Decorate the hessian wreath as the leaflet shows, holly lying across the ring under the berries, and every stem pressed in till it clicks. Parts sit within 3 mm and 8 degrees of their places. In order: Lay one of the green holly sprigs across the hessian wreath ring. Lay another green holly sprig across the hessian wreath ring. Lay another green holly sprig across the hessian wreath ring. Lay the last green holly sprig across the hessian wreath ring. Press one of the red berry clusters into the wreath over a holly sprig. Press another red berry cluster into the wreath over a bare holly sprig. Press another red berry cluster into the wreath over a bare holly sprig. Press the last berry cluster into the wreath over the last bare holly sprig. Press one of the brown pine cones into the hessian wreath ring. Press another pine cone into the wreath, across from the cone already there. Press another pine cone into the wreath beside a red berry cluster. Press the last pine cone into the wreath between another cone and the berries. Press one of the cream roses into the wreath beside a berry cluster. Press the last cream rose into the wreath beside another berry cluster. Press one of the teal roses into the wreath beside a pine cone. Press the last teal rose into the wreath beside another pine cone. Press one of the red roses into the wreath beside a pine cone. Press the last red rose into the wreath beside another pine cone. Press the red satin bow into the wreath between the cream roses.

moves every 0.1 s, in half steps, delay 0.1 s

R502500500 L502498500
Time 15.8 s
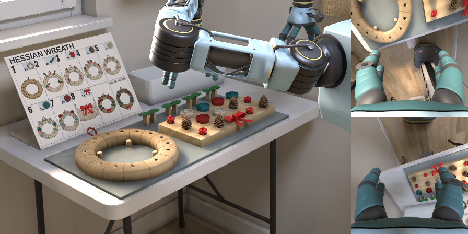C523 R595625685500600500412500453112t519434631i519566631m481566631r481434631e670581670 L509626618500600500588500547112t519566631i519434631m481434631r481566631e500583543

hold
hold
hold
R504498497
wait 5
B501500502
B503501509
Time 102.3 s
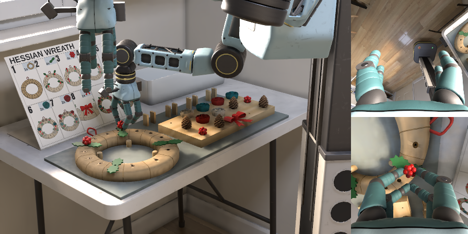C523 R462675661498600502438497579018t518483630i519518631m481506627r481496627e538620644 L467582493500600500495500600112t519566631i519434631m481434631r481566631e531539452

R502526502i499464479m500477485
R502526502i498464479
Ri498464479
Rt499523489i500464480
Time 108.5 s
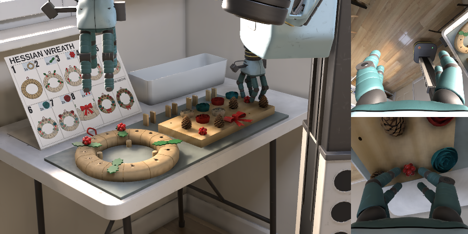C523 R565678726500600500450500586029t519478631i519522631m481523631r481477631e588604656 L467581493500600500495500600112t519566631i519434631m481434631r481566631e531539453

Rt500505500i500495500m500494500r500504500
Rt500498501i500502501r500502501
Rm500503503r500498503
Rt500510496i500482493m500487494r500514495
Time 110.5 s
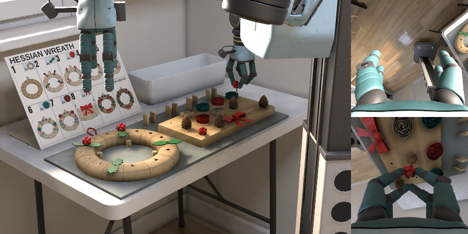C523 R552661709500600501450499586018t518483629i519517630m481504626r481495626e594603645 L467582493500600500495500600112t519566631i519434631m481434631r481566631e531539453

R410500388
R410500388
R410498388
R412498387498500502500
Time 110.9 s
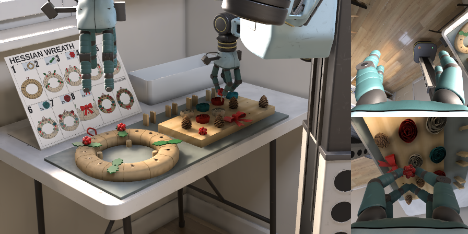C523 R538661691500600502450498586018t518483629i519517630m481504626r481495626e592606636 L467582493500600500495500600112t519566631i519434631m481434631r481566631e531539453

R412498387
R412498389e472520473
R412500389e475518489
R412500389i500456468r500531476e470520492
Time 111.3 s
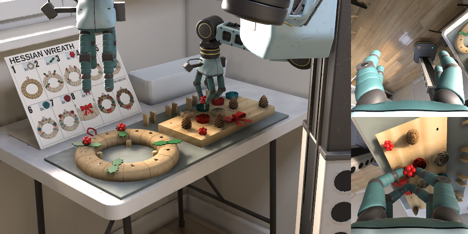C523 R524660673500600502450498586018t518483629i519517630m481504626r481495626e587610630 L467582493500600500495500600112t519566631i519434631m481434631r481566631e531539453

R414500389500500502500e460522486
R414500389
R419500394
R428502404
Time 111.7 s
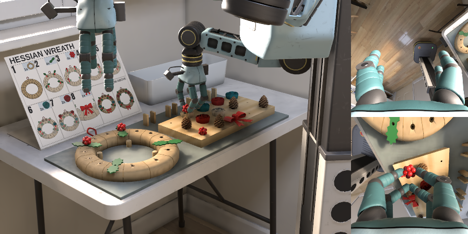C523 R510661655499600503450497586018t518483629i519517630m481504626r481495627e581613628 L467582493500600500495500600112t519566631i519434631m481434631r481566631e531539453

R439506422
R456506444
R472506465
R486504482
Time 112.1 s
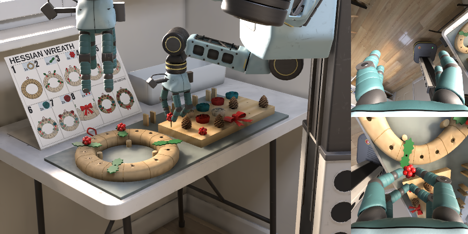C523 R498662640499600503450497586018t518483629i519517630m481504626r481495627e573616623 L467582493500600500495500600112t519566631i519434631m481434631r481566631e531539453

hold
hold
hold
R502500502t501528486i499456468
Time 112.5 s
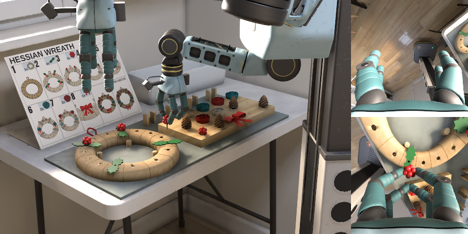C523 R497662639499600503450497586018t518483629i519517630m481504626r481495627e572617623 L467582493500600500495500600112t519566631i519434631m481434631r481566631e531539453

Ri499456467
Ri499456467
R503500504i499456467
R505500503i499457467
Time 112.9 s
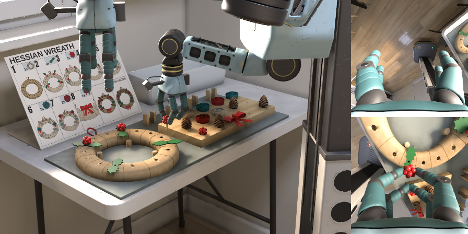C523 R497662639499600502450497586018t519483629i519517630m481504626r481495627e572617623 L467582493500600500495500600112t519566631i519434631m481434631r481566631e531539453

Ri499457467r500530476
Ri499457467
Ri499457467
Ri499457467
Ri499456467
R500502502i499456467
R500512502502500500500i499456467
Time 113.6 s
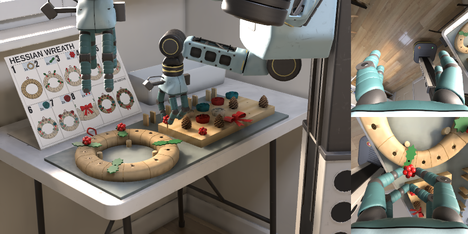C523 R497662639499600502450497586018t519483629i519517630m481504626r481495627e572616623 L467582493500600500495500600112t519566631i519434631m481434631r481566631e531539453

R500524502504500497500i499456467
R500534502i499456467
R502538502504500497500i499456467
R502536502i499457467
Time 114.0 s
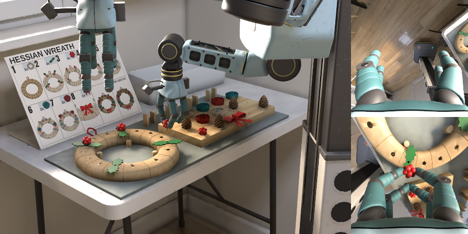C523 R497667639501600504450497586018t519483629i519517630m481504626r481495627e572617623 L467582493500600500495500600112t519566631i519434631m481434631r481566631e531539453

R502534502i499457467
R502530502i499456467
R502530502i499456467
R502530502i499456467
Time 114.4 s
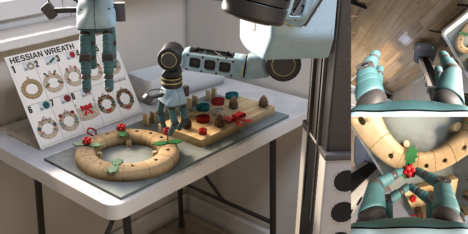C523 R497671639501600505450496586018t519483629i519517630m481504626r481495627e572617623 L467582493500600500495500600112t519566631i519434631m481434631r481566631e531539453

R502532502i499456467
R500530502i499456467
R502528502i499456467
R500526502i499456467
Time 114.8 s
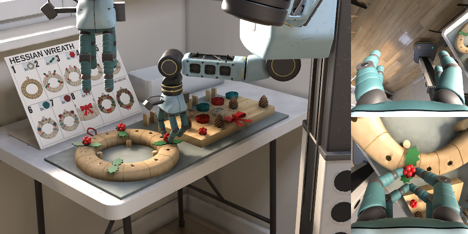C523 R497676639501600505450496586018t519483629i519517630m481504626r481495627e572617623 L467582493500600500495500600112t519566631i519434631m481434631r481566631e531539453

R502526502i499457467
Ri499456467r500531476
Rt500529484i500457469m500469475
Ri500456468m500469474r500532474
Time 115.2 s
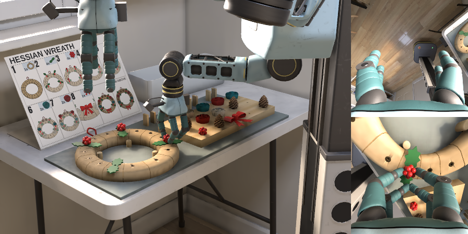C523 R497677639499600505450496586018t519483629i519517630m481504626r481495627e572617623 L468582492500600500495500600112t519566631i519434631m481434631r481566631e531539453

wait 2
R500510502
R502500502t500523489i500464478m500475482r500526482
R500496502t500508497i500486495m500491495r500509495
R500496502t500499500i500501500m500501500r500499500
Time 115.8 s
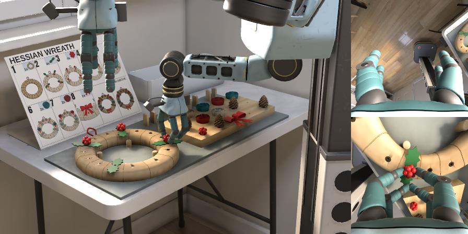C523 R497677639499600505450496586018t519483629i519517630m481504626r481495627e572617623 L468582493500600500495500600112t519566631i519434631m481434631r481566631e531539453

R500494502t500497500i500503500m500503500r500497500
R502490502
R502480502
R504470501
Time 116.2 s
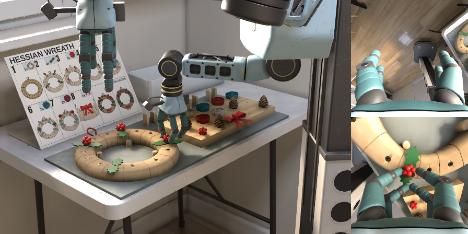C523 R497676639501600505450496586025t519479629i519520630m481507627r481491627e572617623 L467582493500600500495500600112t519566631i519434631m481434631r481566631e531539453

R507454505
R519442513t500498500i500503500m500508501r500493501
R543448532498500500500t500498501i500504500m500513503r500488503
R572464553496502501500t500497502i500504501m500514504r500487504
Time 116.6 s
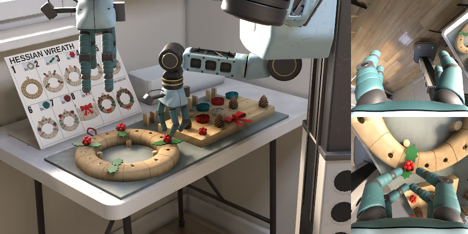C523 R498669640500600505450496586027t519479629i519521630m481510627r481489627e574616623 L467582493500600500495500600112t519566631i519434631m481434631r481566631e531539453

R595482568494500499500m500511503r500490503e577466519
R603494575t500498501m500507502r500493502e582458520
R598500570496500499500i500501500e573458518
R584506563
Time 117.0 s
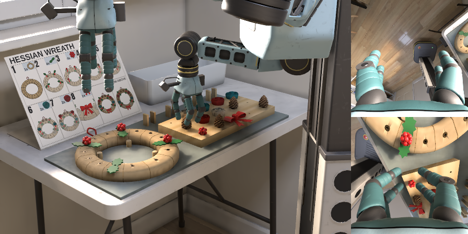C523 R510665648500600502450498586032t519476631i519524631m481522630r481478631e584612625 L467582493500600500495500600112t519566631i519434631m481434631r481566631e531539453

R564508546496500501500m500502500
R546508536
R529504521
hold
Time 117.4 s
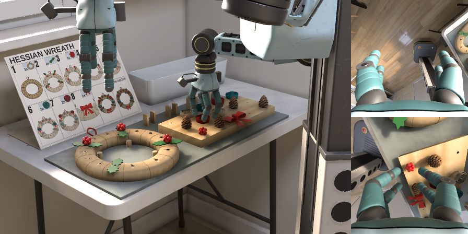C523 R522666657500600500450500586033t519475631i519525631m481525631r481476631e592606627 L467582493500600500495500600112t519566631i519434631m481434631r481566631e531539453

hold
hold
hold
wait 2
R500514502
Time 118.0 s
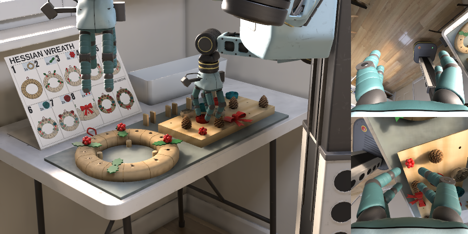C523 R524666658500600500450500586033t519475631i519525631m481525631r481476631e593605627 L467582493500600500495500600112t519566631i519434631m481434631r481566631e531539453

R500528502
R503542504
R503548504
R502548502
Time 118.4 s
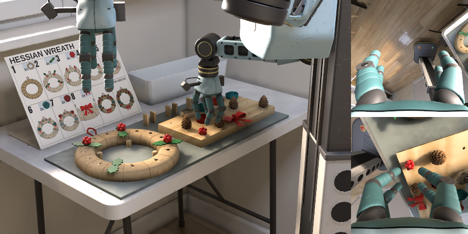C523 R524671658500600500450500586033t519475631i519525631m481525631r481476631e593606627 L467582493500600500495500600112t519566631i519434631m481434631r481566631e531539453

R502544502
R502534500
R502524502t500505500i500495500m500495500r500506500
R502516502t500504500i500496499m500496499r500505499
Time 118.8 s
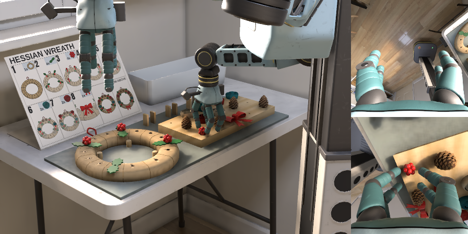C523 R524678658500600500450500586033t519475631i519525631m481525631r481476631e591606627 L467582493500600500495500600112t519566631i519434631m481434631r481566631e531539453

Rt500513496i500480493m500480493r500521492
Rt500504500i500496500m500496500r500505500
Rt500498501i500503501m500498501r500502501
Rm500502503r500497503
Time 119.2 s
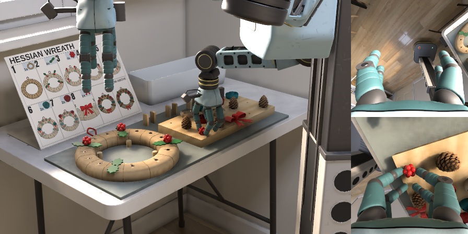C523 R524679658500600500450500586022t519481630i519519630m481514628r481488629e591607627 L467582493500600500495500600112t519566631i519434631m481434631r481566631e531539453

Rm500499502
Rt500508498i500489497m500491497r500510497
Rt500521491i500469486m500473486r500528485
Rt500502501i500500501m500500501r500499501
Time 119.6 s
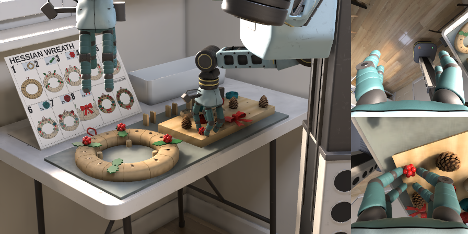C523 R524679658500600500450500586021t519482630i519519630m481512629r481490629e591607627 L467582493500600500495500600112t519566631i519434631m481434631r481566631e531539453

Rt500510496i500484494m500489495r500510495
R500496500t499522490i500467482m500475484r500523484
R500490500t499527485i500460474m500467476r500532476
R500478502t500524488i500463477m500472480r500528480
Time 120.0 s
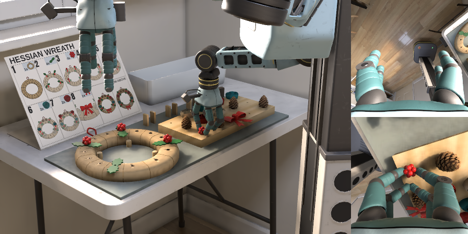C523 R524679658500600500450500586019t519484630i519518630m481505627r481495627e591607627 L467582493500600500495500600112t519566631i519434631m481434631r481566631e531539453

R500458500r500527481
R498434498i500464479m500473482r500527482
R482418483t500522489m500474482r500526482
R460412461
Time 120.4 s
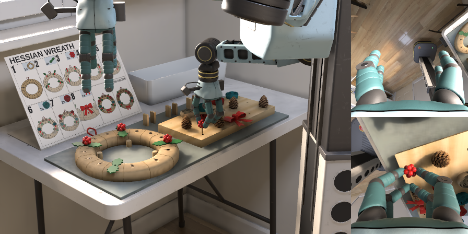C523 R523672658500600500450500586018t519484630i519519630m481505628r481495627e592606626 L467582493500600500495500600112t519566631i519434631m481434631r481566631e531539453

R432428436t500521490i500465480m500474483r500525483
R408454419m500475483
R395478407
R388492402500500500500t500521491i500466481e408548490
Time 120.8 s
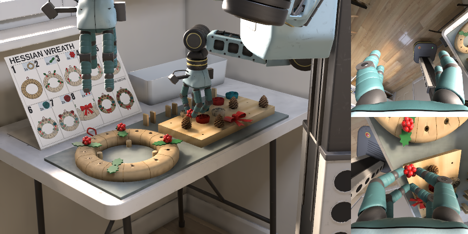C523 R513661648500600500450499586018t519484630i519518630m481505628r481495627e587609625 L467582493500600500495500600112t519566631i519434631m481434631r481566631e531539453

R388496398500500502500e405544505
R388496400e401538504
R390498400500500502500t500520491m500476484r500524484e396532490
R390498400500500502500e389524478
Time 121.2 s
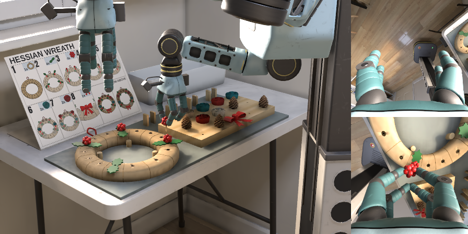C523 R494661632500600501450499587019t519484630i519518630m481505628r481495627e572617625 L467582493500600500495500600112t519566631i519434631m481434631r481566631e531539453

R390498398e385518485
R390498398e383510487
R395500403i500467482m500476485r500523485e387502496
R405502415499500504500e398496492
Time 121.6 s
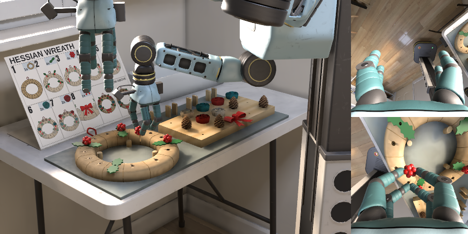C523 R477661615500600503450498587019t519484630i519518630m481505628r481495627e554620622 L467582493500600500495500600112t519566631i519434631m481434631r481566631e531539453

R423504432
R443506448
R465506466498500502500e458492496
hold
